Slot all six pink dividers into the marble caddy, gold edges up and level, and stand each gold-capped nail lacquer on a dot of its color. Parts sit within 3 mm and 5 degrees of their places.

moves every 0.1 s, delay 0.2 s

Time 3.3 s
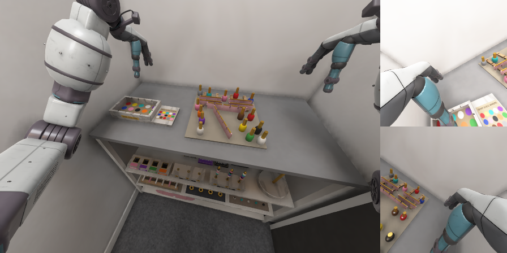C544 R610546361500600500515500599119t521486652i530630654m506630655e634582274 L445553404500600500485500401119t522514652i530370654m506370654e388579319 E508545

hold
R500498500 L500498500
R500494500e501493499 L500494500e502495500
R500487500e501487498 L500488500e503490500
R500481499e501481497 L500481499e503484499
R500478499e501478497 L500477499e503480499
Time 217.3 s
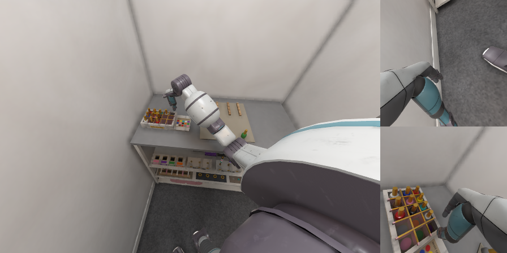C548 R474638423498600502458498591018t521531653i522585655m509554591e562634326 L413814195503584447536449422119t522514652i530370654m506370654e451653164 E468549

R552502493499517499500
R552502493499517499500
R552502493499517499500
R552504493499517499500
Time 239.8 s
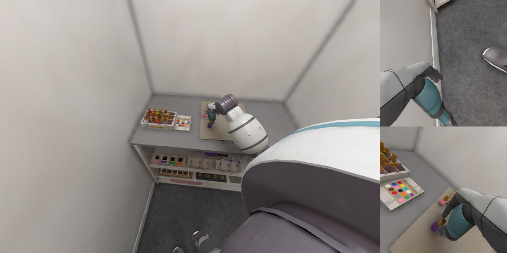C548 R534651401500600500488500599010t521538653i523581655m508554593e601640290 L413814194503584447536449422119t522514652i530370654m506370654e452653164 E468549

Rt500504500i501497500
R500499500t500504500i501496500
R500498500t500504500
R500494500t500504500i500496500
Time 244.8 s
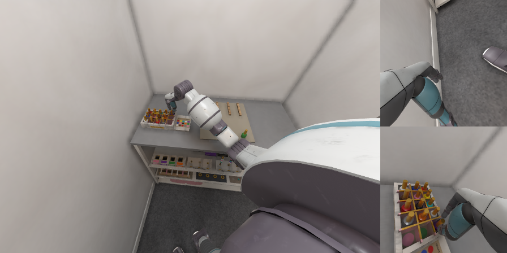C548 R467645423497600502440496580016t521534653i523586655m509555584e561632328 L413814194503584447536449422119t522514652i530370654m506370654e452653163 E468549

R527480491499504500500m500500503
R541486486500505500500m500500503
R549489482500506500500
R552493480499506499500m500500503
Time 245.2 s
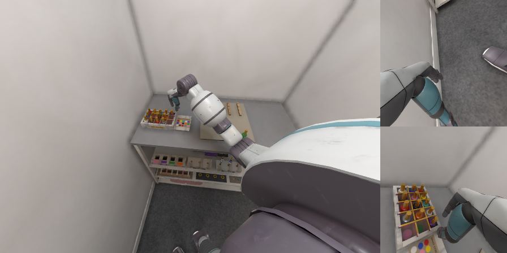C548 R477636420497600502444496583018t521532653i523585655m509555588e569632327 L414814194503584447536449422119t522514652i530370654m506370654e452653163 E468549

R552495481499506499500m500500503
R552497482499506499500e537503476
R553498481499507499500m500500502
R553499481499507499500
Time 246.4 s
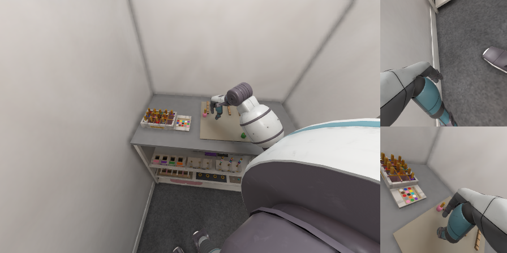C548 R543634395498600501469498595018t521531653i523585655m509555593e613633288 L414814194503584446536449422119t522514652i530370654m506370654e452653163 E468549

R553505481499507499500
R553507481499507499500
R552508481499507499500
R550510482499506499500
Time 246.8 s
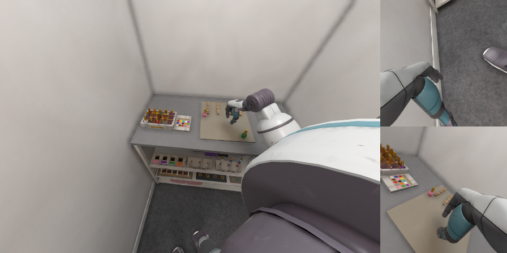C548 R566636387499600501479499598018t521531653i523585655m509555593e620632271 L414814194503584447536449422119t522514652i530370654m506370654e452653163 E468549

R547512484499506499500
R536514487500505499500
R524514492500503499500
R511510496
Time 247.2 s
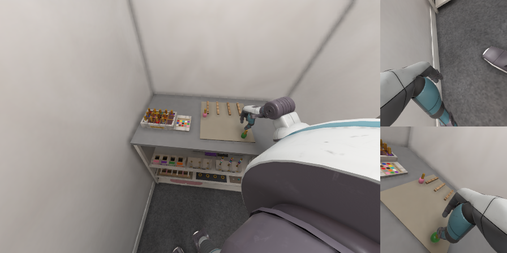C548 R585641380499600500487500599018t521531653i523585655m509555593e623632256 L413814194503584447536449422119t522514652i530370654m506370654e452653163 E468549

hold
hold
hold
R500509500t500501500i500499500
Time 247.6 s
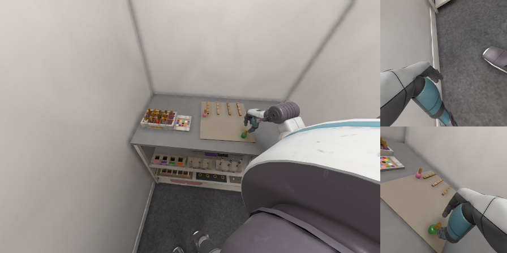C548 R588643379500600500488500599018t521531653i523585655m509555593e623632253 L414814194503584447536449422119t522514652i530370654m506370654e452653163 E468549

R501518499t500504500i500495500
R501518499
R501511499t500504500i500495500
R500506500t500503500i500495500
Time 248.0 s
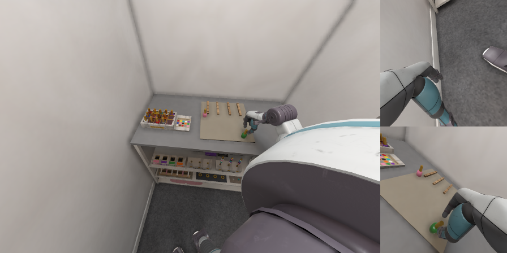C548 R588649379500600500488500599014t521534653i523581655m509555593e621633250 L414814194503584446536449422119t522514652i530370654m506370654e452653163 E468549

R500504500t500503500i500495500
Rt500503500i501495500
R500501500t500503500i501495500
Rt500503500i501495500
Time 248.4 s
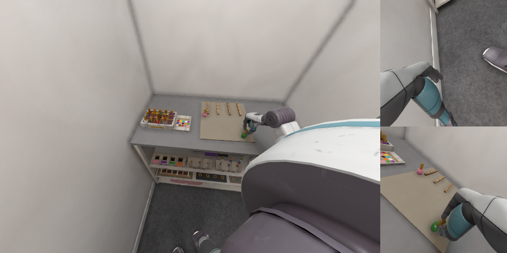C548 R588650379500600500488500599007t521538653i524576655m509555593e621633250 L414814194503584447536449422119t522514652i530370654m506370654e452653163 E468549

Rt500503500i500495500
R500499500t500499500i500499500
R500497500t501505499i501495498m500500499
R500494500t501510497i502490496m500499496
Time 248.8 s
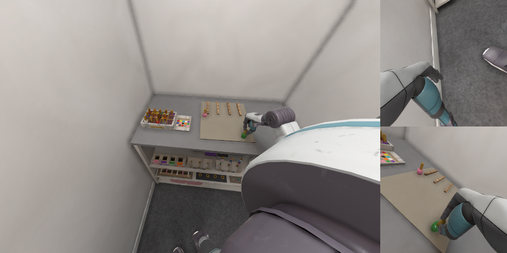C548 R588650379500600500488500599004t521539653i524572656m509555593e621633250 L414814194503584447536449422119t522514652i530370654m506370654e452653163 E468549

R498490500t502513497i502488496
R491485502500499500500m500500496
R482482505500497500500t501513497m500500496
R467482510500495500500m500500496
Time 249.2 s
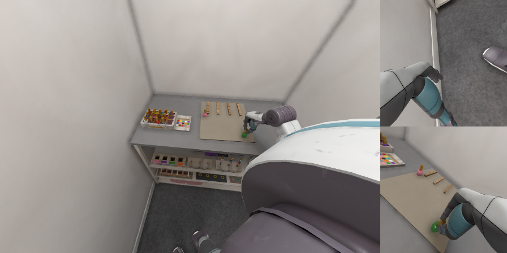C548 R587646379500600500487500599002t521541653i525571655m509554589e622632252 L413814194503584447536449422119t522514652i530370654m506370654e452653163 E468549

R455484513500494500500i502488496m500500496
R448486515500493500500t502511497m500500496
R446488515500492500500
R445490515500492501500m500500496e486503541
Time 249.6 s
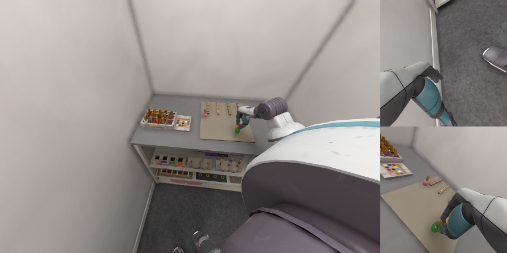C548 R570640384500600500479500598001t521541653i525571655m509554584e621632266 L414814194503584446536449422119t522514652i530370654m506370654e452653163 E468549

R446491515500492501500
R445491515501492501500
R445493515501492501500m500502498
R445494515500493501500
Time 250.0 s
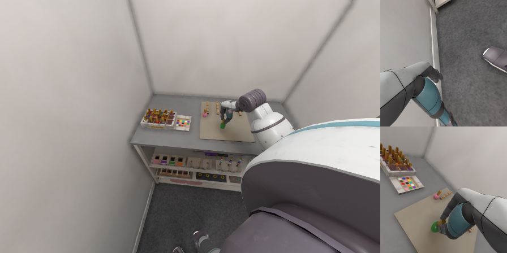C548 R546636391500600501468499595001t521541653i525571655m509554580e615633284 L413814195503584446536449422119t522514652i530370654m506370654e452653164 E468549

R446493515500492501500
R446494515501492501500
R445495515501492501500
R445496515500492501500e463503534
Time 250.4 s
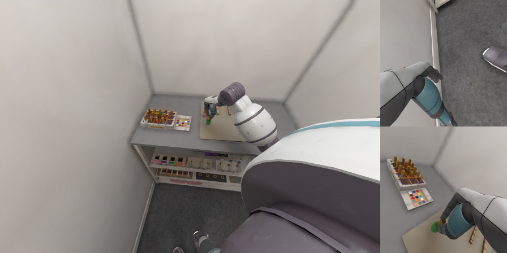C548 R523633397500600501457499590002t521541653i525571655m509556578e605633301 L413814195503584446536449422119t522514652i530370654m506370654e452653164 E468549

R445497515500492501500e460503531
R444498515501492501500t503512496
R444497515501492501500
R445499515501492501500
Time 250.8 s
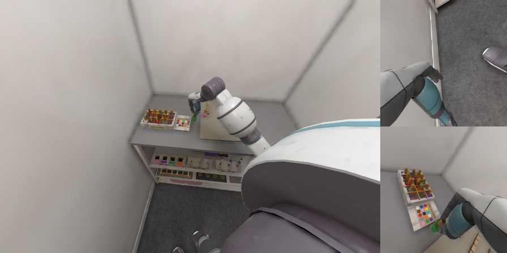C548 R500632404500600501447499585002t521541653i525571655m509556578e589633316 L413814194503584446536449422119t522514652i530370654m506370654e452653163 E468549

R445502515501492501500
R446504515501492501500
R449506514501493501500
R461510510500495501500
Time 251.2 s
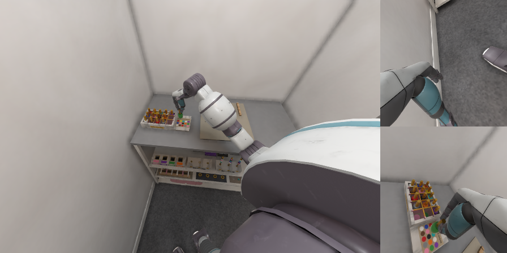C548 R477632410500600502438499578002t521541653i525571655m509556578e572631326 L413814194503584446536449422119t522514652i530370654m506370654e452653164 E468549

R474512507500496501500
R488508503
hold
R501500500
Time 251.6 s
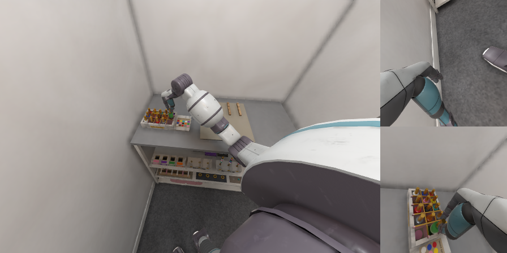C548 R464636414499600501433499574002t521541653i525571655m509556578e563630330 L414814194503584446536449422119t522514652i530370654m506370654e452653163 E468549

hold
hold
hold
R500501500501500501500
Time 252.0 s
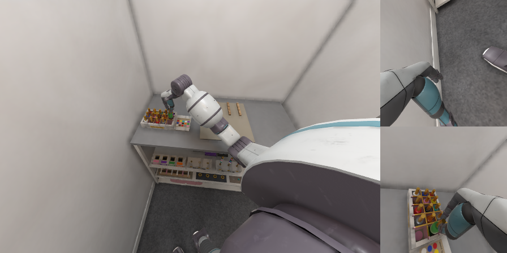C548 R464636414499600502433498574002t521541653i525571655m509556578e563631329 L413814194503584447536449422119t522514652i530370654m506370654e452653164 E468549

R500503500
R500508500501500501500
R500513500
R500520500
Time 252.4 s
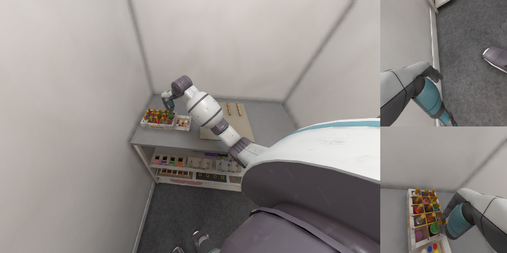C548 R464638414497600503433496574002t521541653i525571655m509556578e563632328 L413814195503584447536449422119t522514652i530370654m506370654e452653164 E468549

R500522500
R500520500
R500514500
R500508500
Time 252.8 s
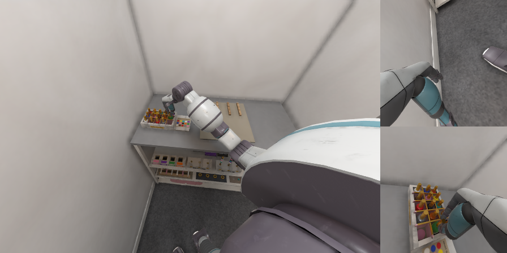C548 R464646414497600503433496574002t521541653i525571655m509556578e564634325 L413814194503584446536449422119t522514652i530370654m506370654e452653163 E468549

R500504500
Rt503511497
hold
hold
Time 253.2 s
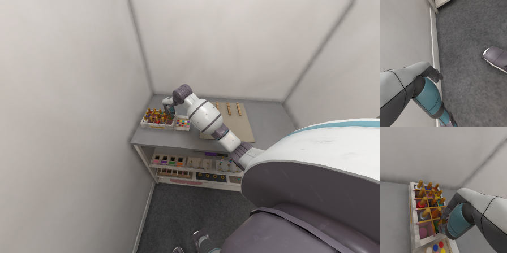C548 R464648414497600503433496574002t521541653i525571655m509556578e565634324 L413814195503584447536449422119t522514652i530370654m506370654e452653164 E468549

Rt502506498i501494498
Rt499500500i500499500
Rt500499500i500501500
hold
Rt501500500i500501500
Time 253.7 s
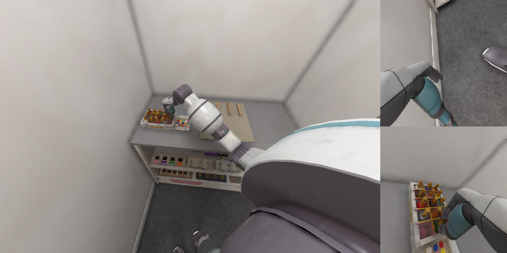C548 R464648414497600503433496574004t521540653i525572655m509556578e565634324 L413814194503584446536449422119t522514652i530370654m506370654e452653164 E468549

R500500500t501499500i500501500
R500495500t500495500i499506500m500500501
R500490500t500490500i498512499m500501504
R500482500m500498508
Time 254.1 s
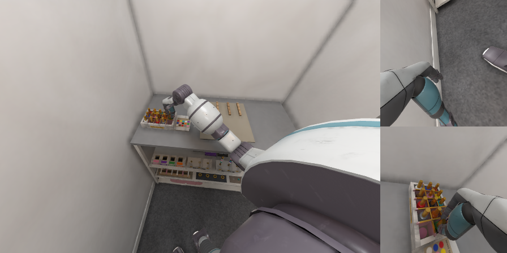C548 R464648414497600503433496574007t521538653i525574655m509556579e565634324 L414814194503584446536449422119t522514652i530370654m506370654e452653163 E468549

R502478501500501500500t500495500i499507500m500498510
R514480504500504500500t500500501m500499506
R527487506499508499500t500501500m500501504
R540493509499511499500t500501500m500500503
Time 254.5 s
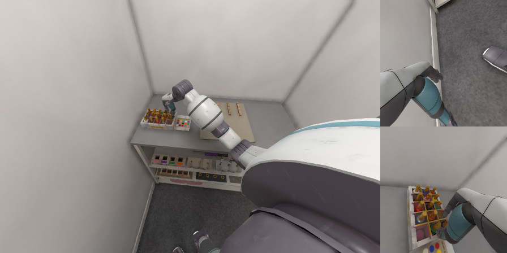C548 R467640415497600503435496576020t521530653i523585655m509554588e565632327 L414814195503584447536449422119t522514652i530370654m506370654e452653164 E468549

R547496512499513500500m500499504
R550499513499514500500m500500502
R550501512499514499500m500500502e521501490
R550501512499514499500e520501490
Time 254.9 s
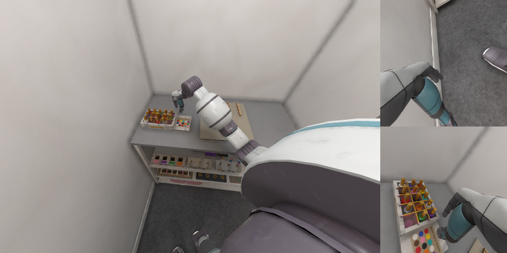C548 R485638419498600502450497586019t521531653i523585655m509554592e574632324 L413814194503584447536449422119t522514652i530370654m506370654e452653164 E468549

R549503512499514499500
R550504513499514499500
R549504513500514499500
R547506512500513499500
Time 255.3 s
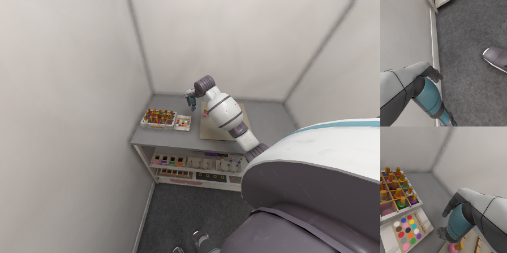C548 R506639424499600501468499595019t521531653i523585655m509554593e583632320 L414814194503584447536449422119t522514652i530370654m506370654e452653164 E468549

R544507511499512499500
R534508508499509499500
R522509506500507499500
R511507503
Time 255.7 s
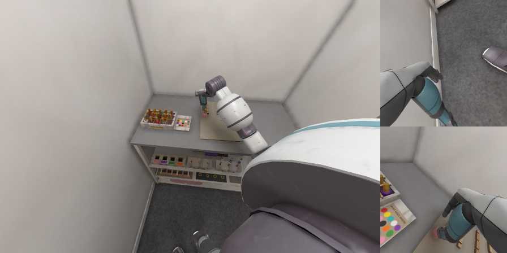C548 R524642428499600500485500599019t521531653i523585655m509554593e589632316 L413814195503584447536449422119t522514652i530370654m506370654e452653164 E468549

hold
hold
hold
R500509499t500501500i500498500
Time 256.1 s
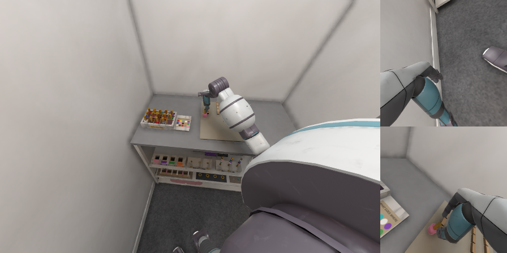C548 R527643429500600500488500599019t521531653i523585655m509554593e590632315 L413814195503584447536449422119t522514652i530370654m506370654e452653164 E468549

R500517499t500505500i500495500
R500518499
R499512500t500504500i500495500
R499507500t500504500i501495500
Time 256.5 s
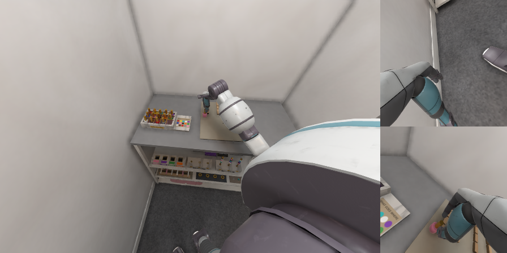C548 R527649429500600500488500599013t521534653i523582655m509554593e590634313 L414814194503584446536449422119t522514652i530370654m506370654e452653163 E468549

R500504500i501495500
Rt500504500i501495500
Rt500504500i500495500
Rt500504500i500495500
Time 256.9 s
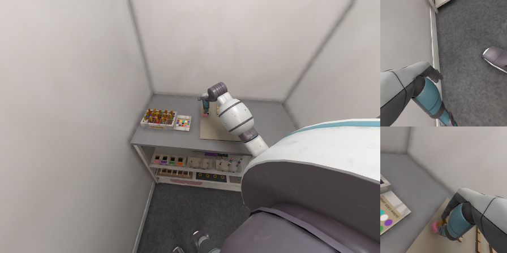C548 R527651429500600500488500599007t522538653i524576655m509554593e590634312 L413814194503584447536449422119t522514652i530370654m506370654e452653164 E468549

Rt500504500i501495500
R500499500t500502499i501497499
R500498500t500507498i501493497m500500497
R500494500t501512496i502488495m500499496
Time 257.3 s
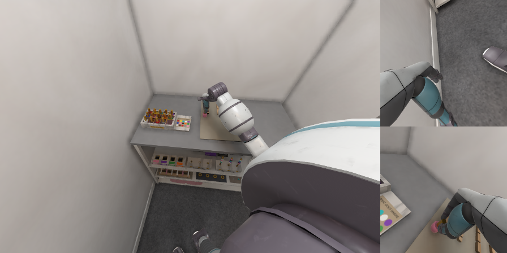C548 R527650429500600500488500599003t522540654i524573656m509554593e590634313 L413814194503584447536449422119t522514652i530370654m506370654e452653164 E468549

R498489499t501513496
R490487496500497500500m500500496
R480487492500494500500m500500496
R467486487500490500500m500500496
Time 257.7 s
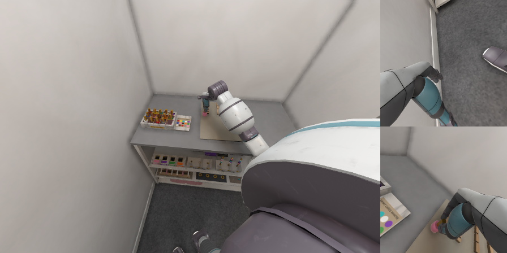C548 R526647428500600500486500599001t522542653i525572654m509554589e590633314 L413814195503584447536449422119t522514652i530370654m506370654e452653164 E468549

R455486482500486500500m500500496
R450487479500484500500
R448489478500483500500m500500496
R448489479500483501500
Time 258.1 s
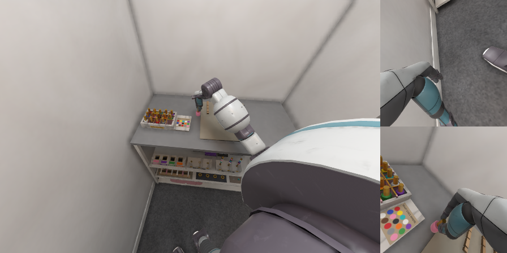C548 R509641421500600501469499595001t522542653i525572654m509554584e585633317 L413814194503584446536449422119t522514652i530370654m506370654e452653164 E468549

R448490479500484501500m500501497
R447491479500484501500
R447493479500483501500
R448494479500483501500m500501498
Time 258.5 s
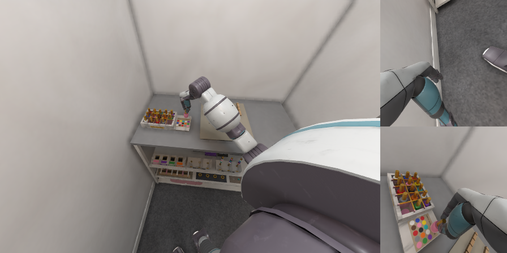C548 R486637413500600502447499585001t522542653i525572654m509555580e577633322 L413814194503584446536449422119t522514652i530370654m506370654e452653164 E468549

R451497480500485501500
R461501484500488501500
R473503489500491501500
R487503495
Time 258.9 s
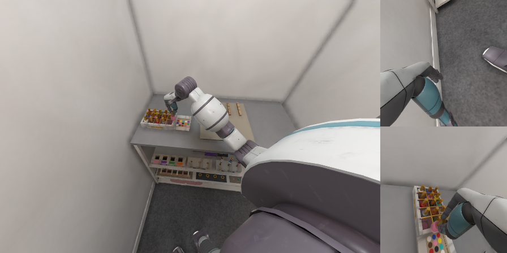C548 R467636405499600502430498571002t522542653i525572654m509556578e568633326 L414814194503584446536449422119t522514652i530370654m506370654e452653164 E468549

R497501499
hold
R500500500
hold
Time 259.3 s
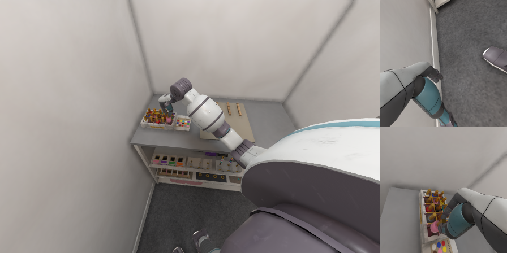C548 R463636403498600502427498568002t522542653i525572654m509556578e566633326 L413814194503584447536449422119t522514652i530370654m506370654e452653164 E468549

R501501499
R502503499
R502507499t502512497
R501512500
R500519500
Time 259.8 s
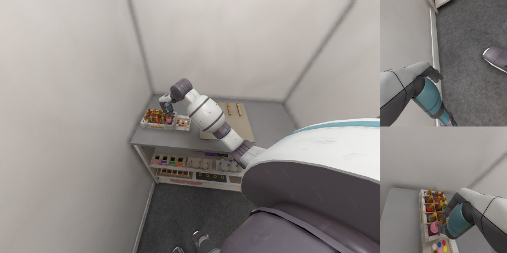C548 R463637403498600502427497568002t522542653i525572654m509556578e567633325 L413814194503584447536449422119t522514652i530370654m506370654e452653164 E468549

R500523500
R500520500
R500514500
R500508500
